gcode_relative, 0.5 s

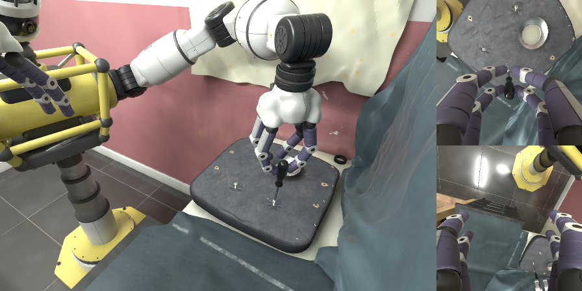R 479 -83 398, 0 0 -100, -58 81 0, 202, tips 29 -117 235, 29 116 235, -29 116 235, -29 -116 235. L 808 452 238, -5 8 -100, 52 85 4, 11, tips 29 19 235, 29 -18 235, -29 -22 235, -29 24 235. Camera 1106 -32 672, -62 53 -58, 65 76 0

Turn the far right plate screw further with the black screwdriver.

T2 G91 G1 X-0.7 Y-25.3 Z-1.9 A0.8 B-3.9 C51.5 S11.8
